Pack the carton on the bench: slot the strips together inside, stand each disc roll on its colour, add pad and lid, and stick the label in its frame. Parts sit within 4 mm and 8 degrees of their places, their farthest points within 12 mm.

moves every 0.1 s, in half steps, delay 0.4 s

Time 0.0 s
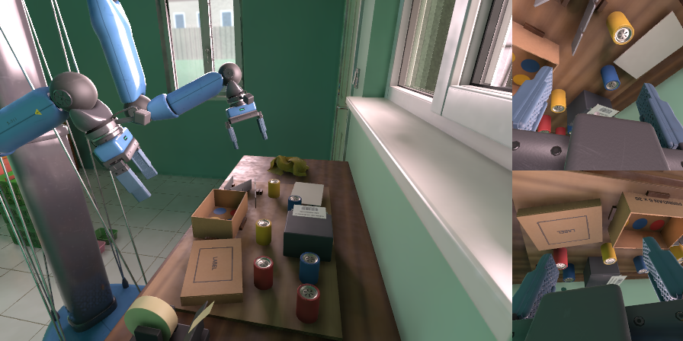C523 R442565389540591514481494598094e343536387 L499566471528595484593478530094e407536475

hold
B502501504
B507505516
B513510532
B519514546
B523518557
B526521565
B528522569
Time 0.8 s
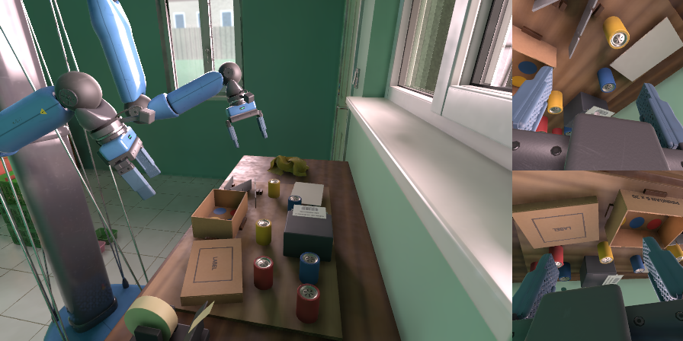C523 R445565392540590515477494597094e345536387 L499565476529595485592477533094e408536476

B527521569
B525520565
B522518556
B518514544
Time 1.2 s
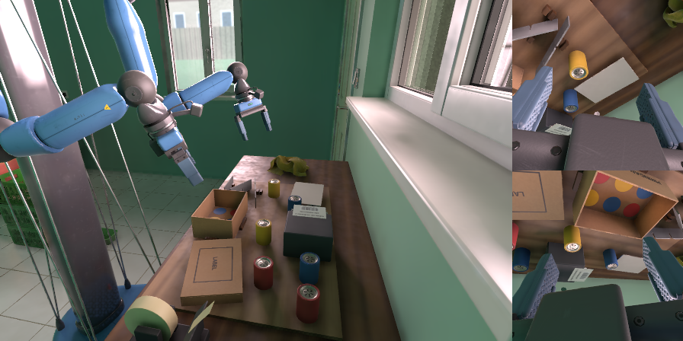C523 R464565408537590521463494593094e366536387 L504566499530595490586477546094e413536486

B512509530
B505504515
hold
L493494495
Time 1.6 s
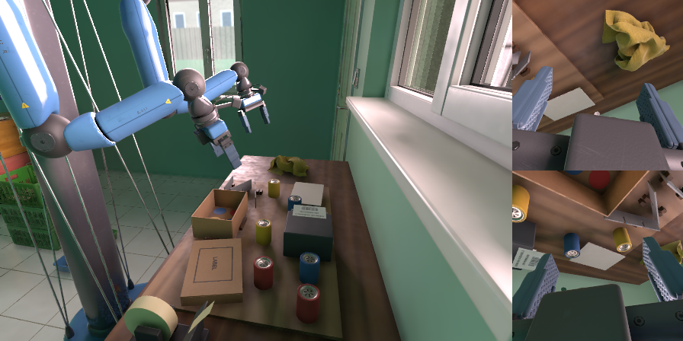C523 R483566432532591528445494584094e391536393 L505566530532595496575478562094e418536499

hold
hold
hold
R501502498497490497500 L503506497502510501489
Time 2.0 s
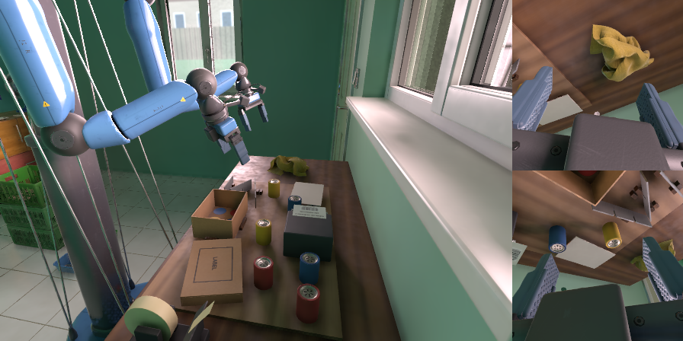C523 R488566440530591529441494580094e398536396 L504566539532595498571478567094e419536503

R496504489494480493500 L501508487506522501477
R489506476488464488500 L498512475512538503500
R484506467484448482500 L496516463516552503467
R482508462481436479500 L497520457518564503500
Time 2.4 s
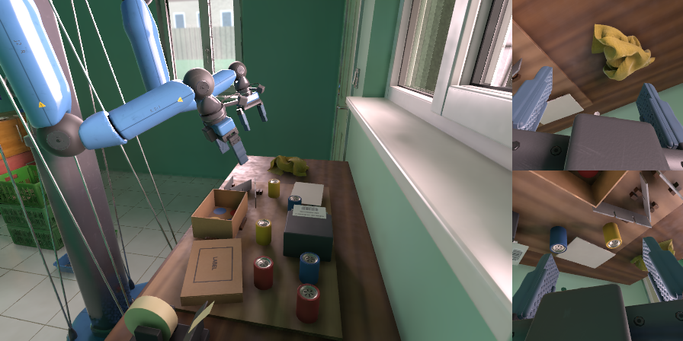C523 R487565439531590530440494580094e398536395 L503566538532595498572477566094e419536502

R482510460477432477500 L499524456520570504475
R482512462477430477500 L501526457520572504500
R482510462478430475500 L501526457518574503489
R482510462478430475500 L500524454516574503500
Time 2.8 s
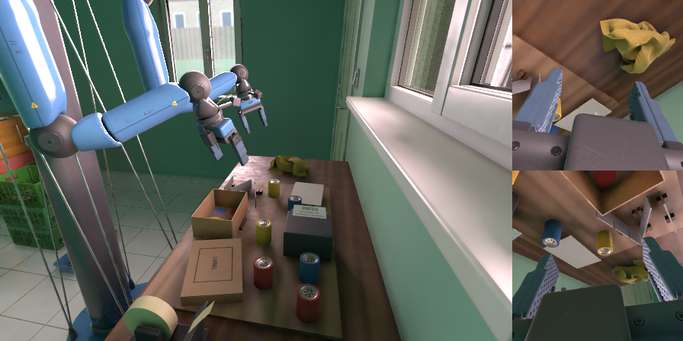C523 R485567434531590530418509557094e395536394 L503569532529596497589474537067e418536501

R481512459478430475500 L498524454516574503496
R481510459476430475500 L498524454515574504500
R481510459476430475500 L497524455514574504500
R482512460476428475500 L499524456512574503500
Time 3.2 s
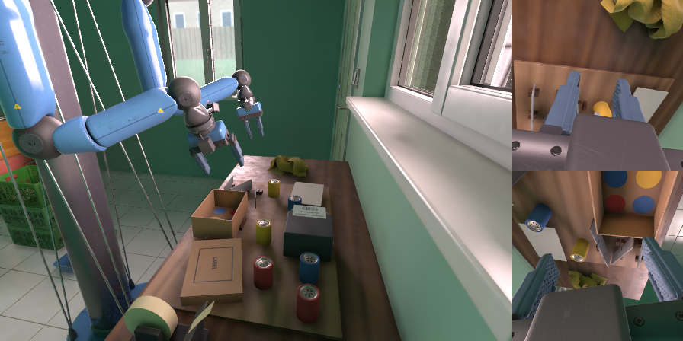C523 R481569425531590531405531505094e388537392 L503575522525597496595475480038e415536500

R482512460476428475500 L499524456512574503500
R482510460476430475500 L500524454513574501500
R481510459478430475500 L499524456511574500500
R481512459476430475500 L499524456510576502500
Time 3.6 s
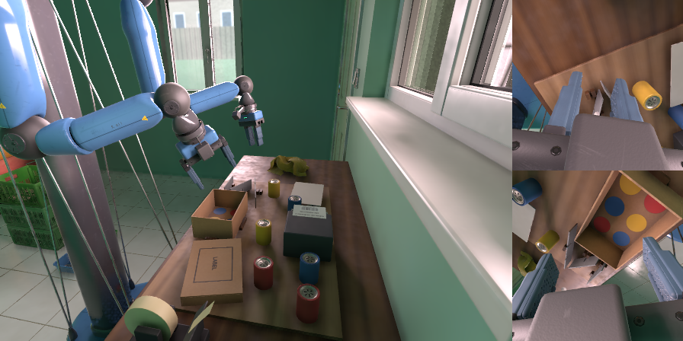C523 R477571418531590532420543458094e381536391 L503579514520598495574482435034e415536499

R480512461477430473500 L500524454508576501500
R481510459477430473500 L498524454508576501500
R482510460477430473500 L499524456508574501500
R481512459476428475500 L499524456506574501500
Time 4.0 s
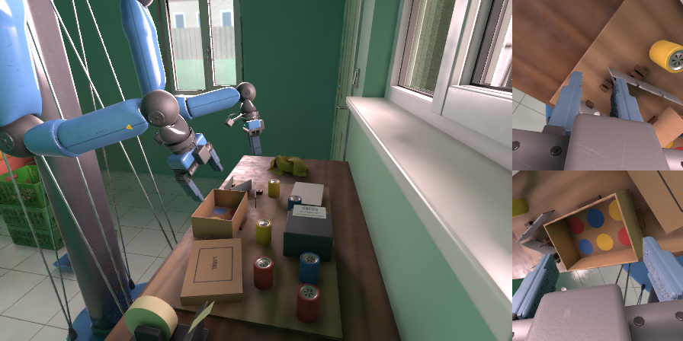C523 R472574407531589533470542415094e376536393 L503586503515599494521491403034e415536498

R480512461476430475500 L500524454504576502500
R483510462477434473500 L500524454504576502500
R485510465480440476500 L499524456504576500500
R487506475486456483500 L499524456503576499500
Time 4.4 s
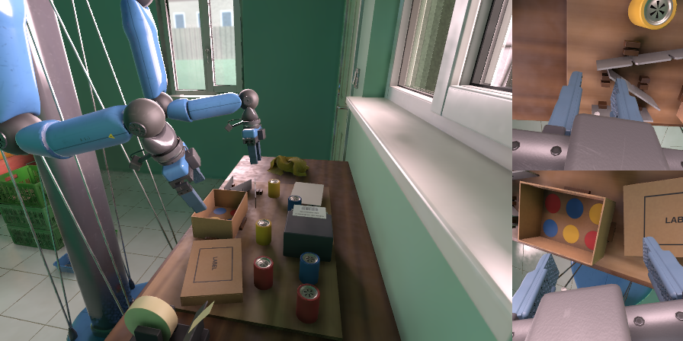C523 R468577399531589535526527407094e373535396 L503591493510599493464498407034e416536498

R492504483490474489500 L499522456500574500500
R497502492493488495500 L498522458500570500500
R500500500498496499500 L499520462500562500500
L498514473500546500500
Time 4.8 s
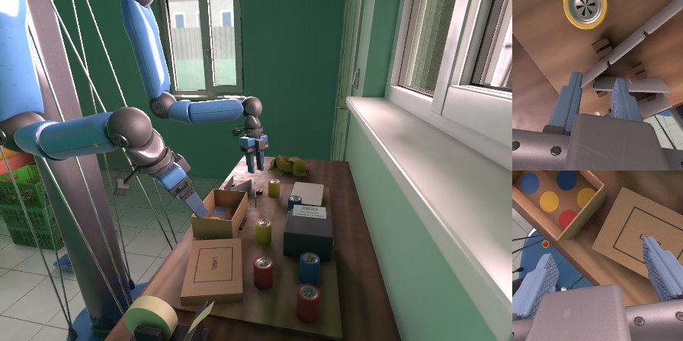C523 R464579391531588535569505428094e372535399 L502597483505600492419500442034e420536497

R500500500 L500508485500530500500
L501502492
L499500497
L498500499500500500500
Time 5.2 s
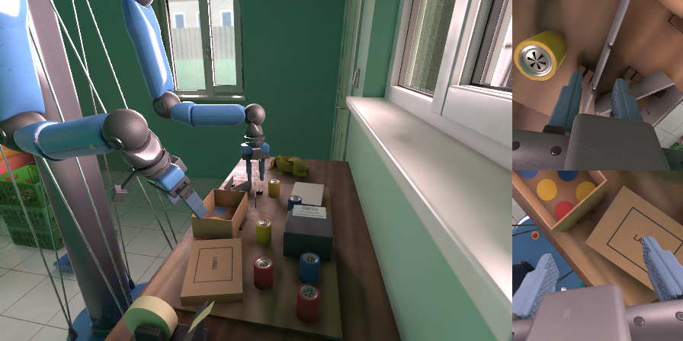C523 R464579389531588535575500434094e372535399 L502601474501600491401500488034e423536495

hold
hold
hold
hold
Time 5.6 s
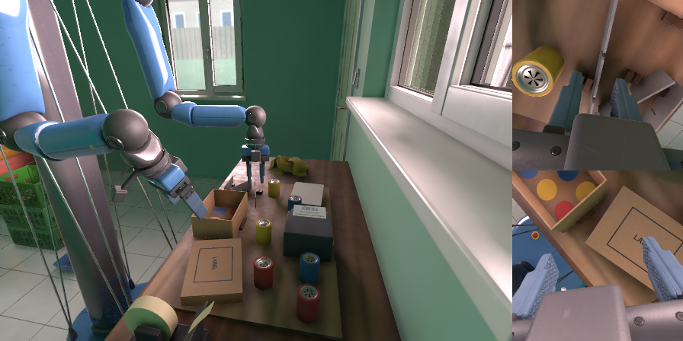C523 R464579389531588535575500434094e372535399 L502602472500600491400500497034e425535495

R498500499
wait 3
L498506499
L498516499
L498528499
L500532500
L500528500500502500500
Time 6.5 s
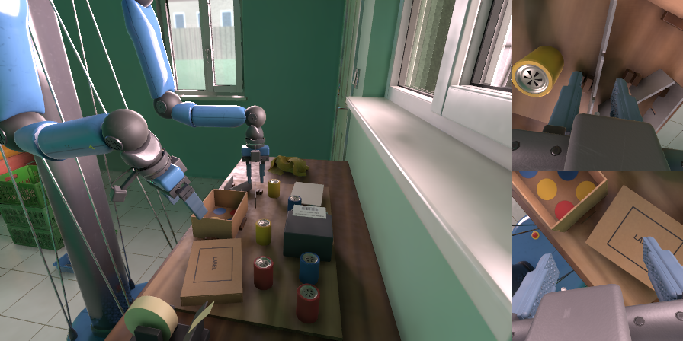C523 R464579389531588535575500433094e372535400 L502602472500600491400500497034e424535495

L500520500
L498510499
hold
hold
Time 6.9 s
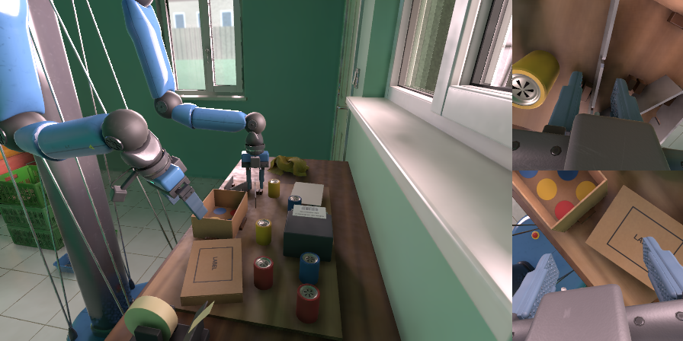C523 R464579389531588535575500433094e372535400 L502608472500600491400499497034e425535495

L500500500500500500466
hold
hold
hold
hold
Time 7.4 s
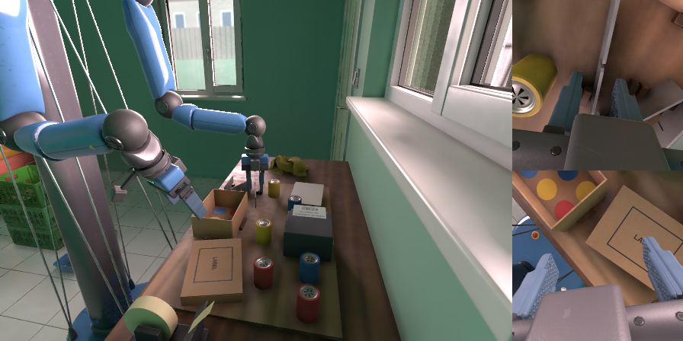C523 R464579389531588535575500433094e372535400 L502610472500600491400500498034e426535495

hold
hold
hold
hold
hold
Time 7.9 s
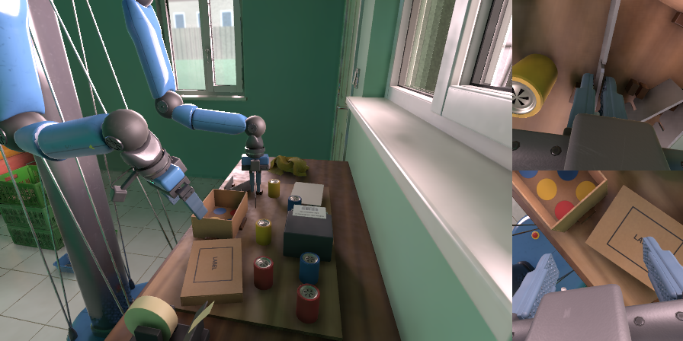C523 R464579389531588535575500433094e372535400 L502610472500600491400499498011e426535494

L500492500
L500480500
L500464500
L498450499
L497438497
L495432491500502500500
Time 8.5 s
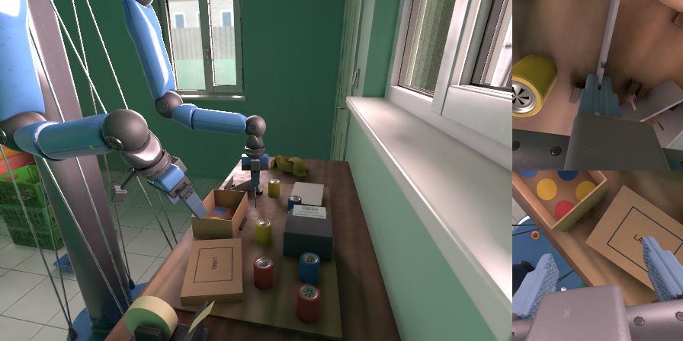C523 R464579389531588535575500433094e372535400 L502610472500600491400499498001e426535495

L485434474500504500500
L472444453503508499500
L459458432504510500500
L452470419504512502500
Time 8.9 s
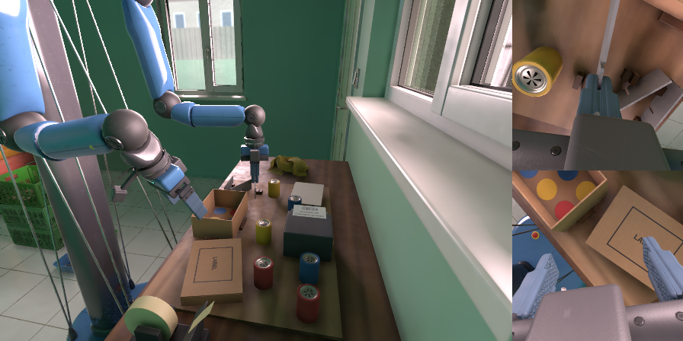C523 R464579389531588535575500433094e372535400 L501600472500600491400500498002e424536495

L449482411502514501500
L448492408503514499500
L445500409502514501500
L447504410502514501500
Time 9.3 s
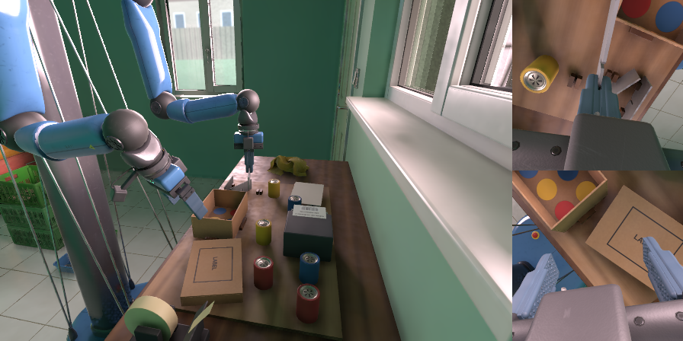C523 R464579389531588535575500433094e372535400 L496587462501600493400501503001e421536494

L456512425502512501500
L468518443502510501500
L481520468
L493516486
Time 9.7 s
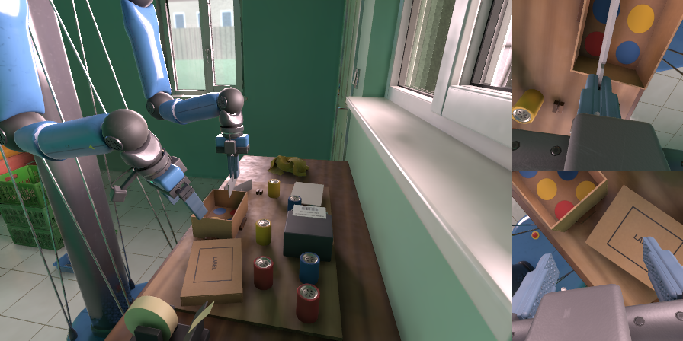C523 R464579389531588535575500433094e372535400 L484585443500600496401501513001e420536491

hold
L500502500
hold
hold
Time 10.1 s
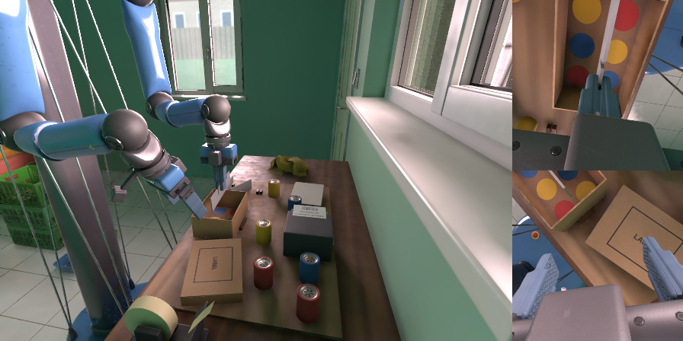C523 R463579389531588535575500433094e372535400 L477588430500600498402500520001e420535488

L500506500
L500512500
L500516500
L501516498
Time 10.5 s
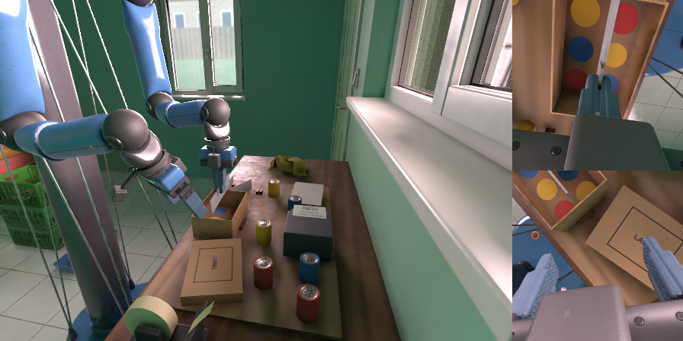C523 R464579389531588535575500433094e372535400 L476589430500600497402500520001e420535488

L500512496
L498508495497500501500
L499508497493500501500
L501512503490500502500
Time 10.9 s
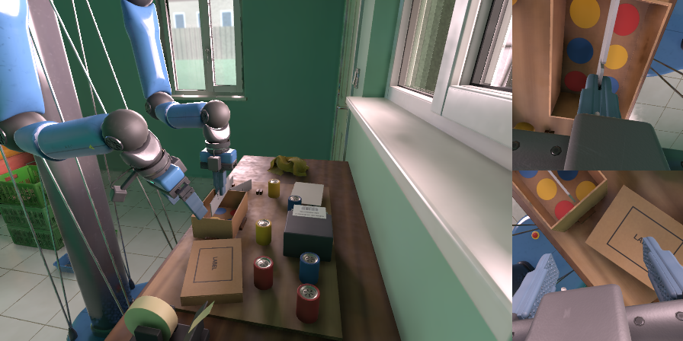C523 R464579389531588535575500433094e372535400 L476592430500600498402500520001e420535488

L500522504493500501500
L500532504496500500500
L499540502
L500544500
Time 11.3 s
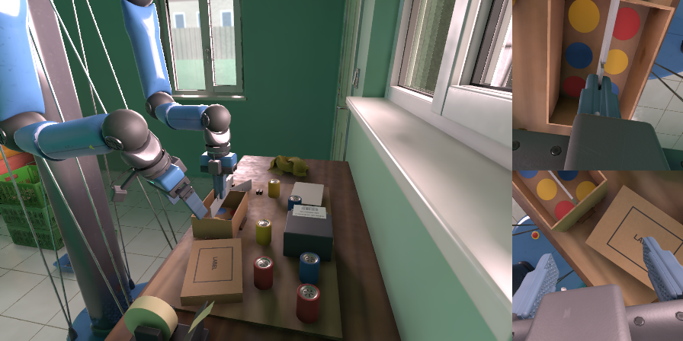C523 R464579389531588535575500433094e372535400 L476594429499600496402500520001e420535488

L500542500
L500536500
L500524500
L500514500
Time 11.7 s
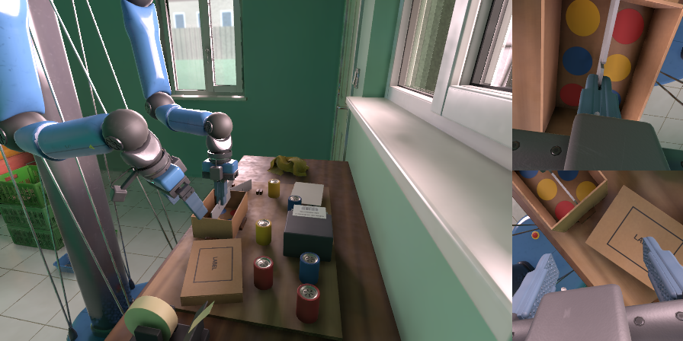C523 R464579389531588535575500433094e372535400 L476601430498600491402500520001e420536489

hold
hold
L500500500500500500514
hold
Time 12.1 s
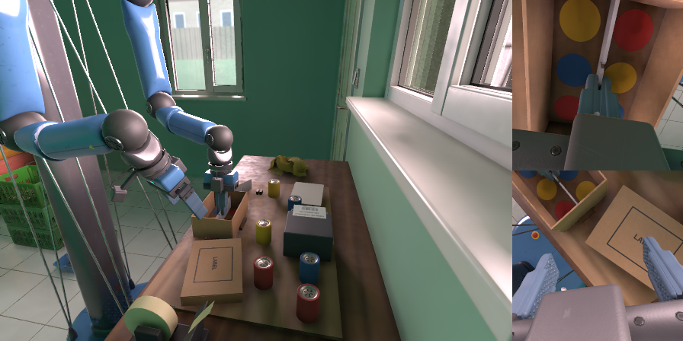C523 R464579389531588535575500433094e372535400 L477608430498600491402500520001e420536489

hold
hold
hold
hold
hold
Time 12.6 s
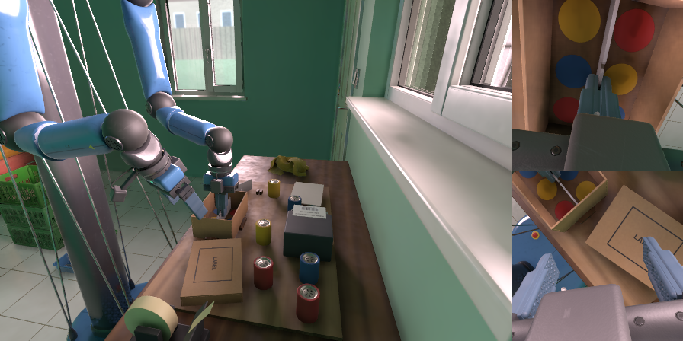C523 R463579389531588535575500433094e372535400 L476609430498600491402500520001e420536489

hold
L500494500
L500488500
L500476500
L500464500
L500454500
L498448504500496500506
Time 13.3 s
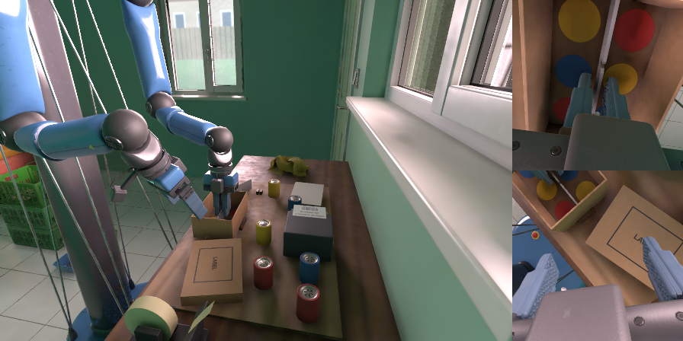C523 R464579389531588535575500433094e372535400 L477609430498600491402500520015e420536489

L503454512502482501500
L508468523504468502512
L511484535506450501500
L513496547506436501505
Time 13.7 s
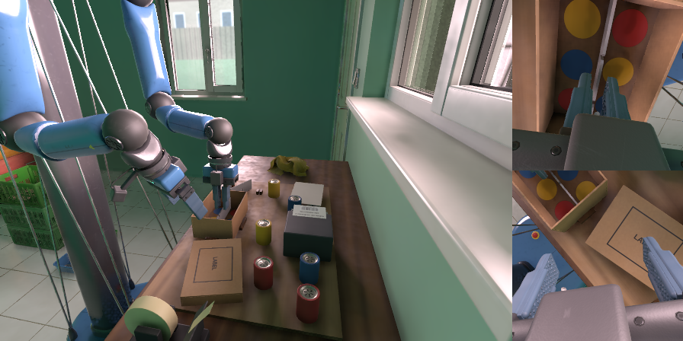C523 R464579389531588535575500433094e372535400 L477603430498600491402500520015e420536489

L515502552507428499500
L516504555505426498500
L517504553505426498500
L515506552505426498500
